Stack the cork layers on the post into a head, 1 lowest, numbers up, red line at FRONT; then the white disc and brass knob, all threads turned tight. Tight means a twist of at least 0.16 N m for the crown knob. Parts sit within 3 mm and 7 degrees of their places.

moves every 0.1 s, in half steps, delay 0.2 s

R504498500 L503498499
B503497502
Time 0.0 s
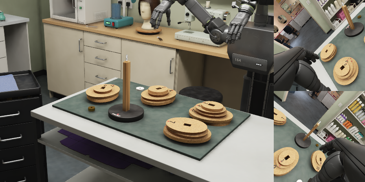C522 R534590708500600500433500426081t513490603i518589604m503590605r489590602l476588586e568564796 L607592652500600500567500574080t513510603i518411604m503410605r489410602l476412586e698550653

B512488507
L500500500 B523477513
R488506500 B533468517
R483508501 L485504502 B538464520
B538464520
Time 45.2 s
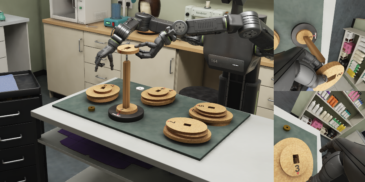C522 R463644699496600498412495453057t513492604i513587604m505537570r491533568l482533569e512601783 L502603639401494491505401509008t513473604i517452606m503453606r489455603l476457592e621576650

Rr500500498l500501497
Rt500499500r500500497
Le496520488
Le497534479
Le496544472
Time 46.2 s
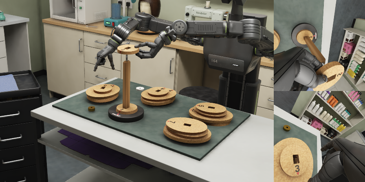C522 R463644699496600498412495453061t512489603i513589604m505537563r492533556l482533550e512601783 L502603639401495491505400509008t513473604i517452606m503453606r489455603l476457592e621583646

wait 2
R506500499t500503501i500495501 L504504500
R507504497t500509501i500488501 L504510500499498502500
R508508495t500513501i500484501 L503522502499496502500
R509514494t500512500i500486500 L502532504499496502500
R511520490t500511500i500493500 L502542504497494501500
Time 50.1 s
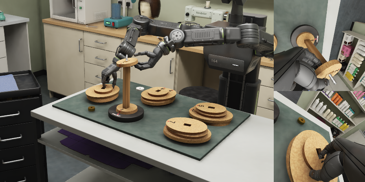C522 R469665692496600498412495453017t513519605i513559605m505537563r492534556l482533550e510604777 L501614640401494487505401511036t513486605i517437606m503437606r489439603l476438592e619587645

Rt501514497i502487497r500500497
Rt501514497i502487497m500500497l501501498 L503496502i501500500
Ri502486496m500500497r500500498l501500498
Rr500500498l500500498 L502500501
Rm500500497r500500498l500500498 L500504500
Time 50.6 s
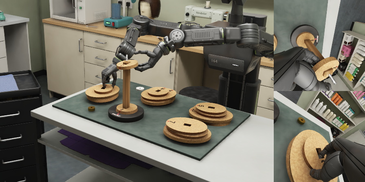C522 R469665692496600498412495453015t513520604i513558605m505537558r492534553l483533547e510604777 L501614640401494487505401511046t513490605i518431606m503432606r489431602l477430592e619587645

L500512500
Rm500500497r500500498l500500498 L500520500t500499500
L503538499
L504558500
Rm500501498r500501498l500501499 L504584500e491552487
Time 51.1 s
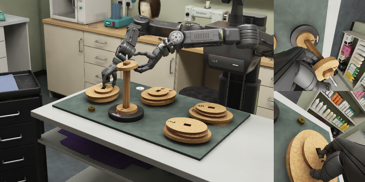C522 R469665692496600498412495453015t513520605i514558605m505537555r492534550l482533544e510604777 L501617640401493487505401511045t513490605i518431606m503432606r489431602l477430592e618589645

L506600501e491566485
L506614501
R503496499 L508620503
R504490500t502514496r499501499l500501499 L508618503499500497500
R506478499500498500500 L508610503500500493500e488578500
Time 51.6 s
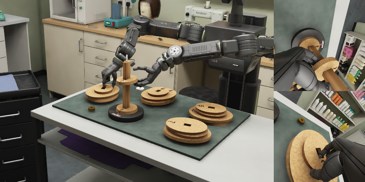C522 R469665692496600498412495453015t513520605i514558605m505538553r492535548l482534543e510604777 L501640640401493487505401511045t513489605i518431606m503432606r489431602l477430592e617600642

R515460491500488500500e501494498 L511594502503498483500e488566504
R529444480500478500500 L512574503506498471500e485552509
R550430465500460500500e502488501 L518550504508500460500e484534514
R569420454500444500500e503482499 L525532506511502453500e482512514
R587416441500430500500e503476492 L540518508509504456500e492494505
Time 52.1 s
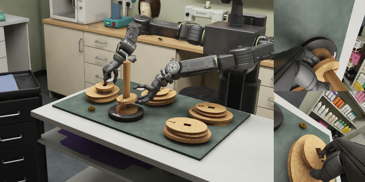C522 R473658689496600497417495444015t513520604i514558605m505538553r491536547l482535542e510603778 L502656639401507486492401509045t513489605i518431606m503432606r489431602l477430592e615612643

R596414433500420500500 L552504507508506465500
R601412429500416500500 L571484500504516482500
R603412425498414499500 L588464487502526497500
R606416425498412499500 L606438470500544512500
R610422422498412499500 L617418456502558520500
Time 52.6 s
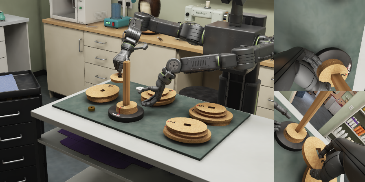C522 R490641677498600496457496410015t513520604i514558605m505538553r491536547l482535542e510598774 L513657640404528494472404506045t513489605i518431606m503432606r489431602l477430592e620609638

R612430419498412499500 L622402444505570527500
R616438417498412499500e502474409 L623394440507576530500
R617444415498412499500 L622390437510578532500
R619450416498414499500 L620390436511578531500
R616454417498416499500 L610398441512572529500
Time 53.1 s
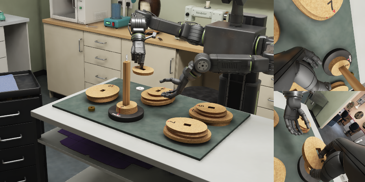C522 R512628661500600496516496401015t513520604i514558605m505538553r491536547l482535542e511592759 L536639632408513537490401511045t513489605i518431606m503432606r489431602l477430592e649611623

R610458422498420499500 L596410452513564525500
R592464435498432499500e528496390 L573432466512548519500
R574472450498448499500e528496409 L552452478510534514500e500496500
R550480470498466499500e522496438 L530472490506520509500
R528488485
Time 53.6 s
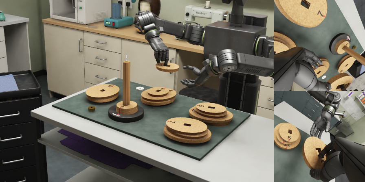C522 R532620646502600496562496422015t513520604i514558605m505538553r491536547l482535542e515591737 L554623623429497570508400503045t513489605i518431606m503432606r489431602l477430592e657615622

R512494496500492500500
hold
L502498501
hold
hold
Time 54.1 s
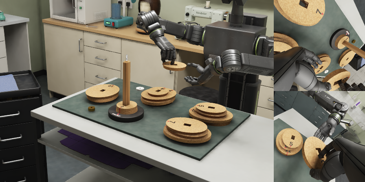C522 R536618644503600497568496427015t513520604i514558605m505538553r491536547l482535542e517591733 L556621623432494573510400501045t513489605i518431606m503432606r489431602l477430592e657614622

hold
hold
R500500504 L499500502
L498500503
hold
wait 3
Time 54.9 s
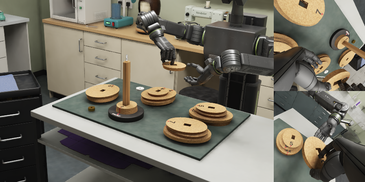C522 R536619644503600497568496427015t513520604i514558605m505538553r491536547l482535542e517591733 L555621623432494573510400501045t513489605i518431606m503432606r489431602l477430592e656614622

L498498511t500495500i500505500m500506500r500505500l500504500
L493500519502500501500
L483500534503500502500i500505500m500506500r500505500
L475500543504500505500t500495500i500506500m500506500r500505500l500503500
L471498546t500495500i500507500m500506500r500505500l500503500
L472498541t500495500i500507500m500506500r500505500l500504500
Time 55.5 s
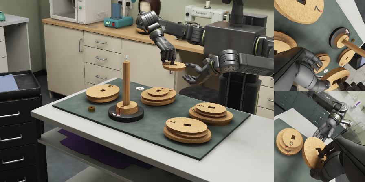C522 R536619644503600497568496427015t513520604i514558605m505538553r491536547l482535542e517591733 L552621628432492573511401500031t513484605i518439606m503440606r489438602l477435592e655615622

L479496529t500495499i500507499m500506499r500505500l500503500
L487498520t500494499i500507499m500506499r500505500l500504500
L495498511t500495500i500506500m500506500r500505500l500504500
Li500504500m500505500r500505500l500504500
Lt500497500i500504500m500505500r500505500l500505500
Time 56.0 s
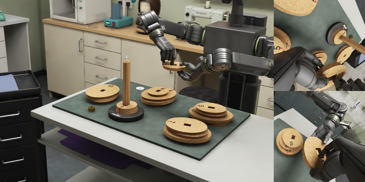C522 R536619644503600497568496427015t513520604i514558605m505538553r491536547l482535542e517591733 L549621632432491573512401499014t513476604i518449605m503449605r489446602l477440592e653615622

Lt500496500i500506500m500506500r500505500l500505500
Lt500495500r500505500l500506500
Lt500496499i499502499m500501499r500507500l500508500
Rt503514497i501487497 Lt500490497i499503498m501501498l500510500
Lt501485495i499506497m501502498
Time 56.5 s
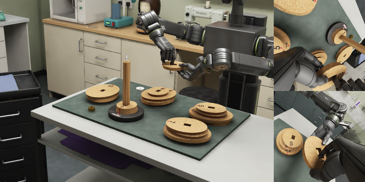C522 R535618644503600497568495427015t513520604i514557605m505538553r491536547l482535542e517591733 L549621632432492573512401499010t513475605i518452606m503453606r489453602l477448592e653615622

Lt501486495i500507497m501503498r501502499
Lt500486495i500510497m500505498r501503499l500503499
hold
Lr500502499
Rt501510498i501490498
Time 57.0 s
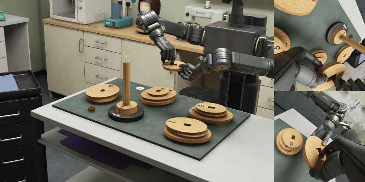C522 R536619644503600497568496427015t515521604i513558605m505538553r491536547l482535542e517591733 L549621632432492573512401499008t514473604i518451606m503453605r490455602l477457591e653615622

Rt500503499i500497499
R503498502t500499500i500501500
Rt500499500i500501500
Rt500498500i500502500
R504498505t500498500i500502500
R506498506t500494500i500506500m500500501r500500501l500499501
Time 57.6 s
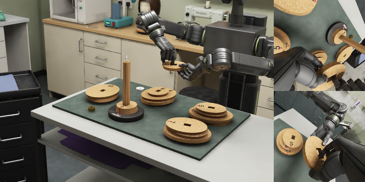C522 R536618644503600497568496427018t514518604i513560605m505538553r491536547l482535542e517591733 L549621632432492573512401499008t514473604i518452606m503453605r489455602l476457591e653615622

R505490508t499493500i500508500m500499505r500499504
R505482508m500498506r500499503l500499503
R503470511500498500500m500499506r500499506l501498504
R499460516i499501500m500500505l501499505
R489458536500494500500t499499500r500499504
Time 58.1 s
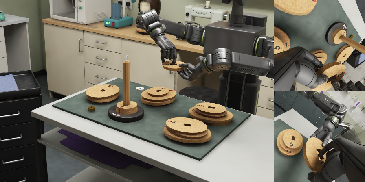C522 R536616645503600497569496427028t513511604i513568605m505536559r491534552l482533546e517590734 L549621632432491573512401499008t514473604i518452606m503453605r489455602l476457591e653615622

R478466557502492501500r500500502l500500503 L501498503
R466492580503486502500m500500501e481502557 L495494504500496500500
R458522597504482505500m500500501e478504573 L484488507500490500500
R456562600504480505500e475520578 L463474510500476500500
R459596595504478505500e475540578 L438458516498462499500
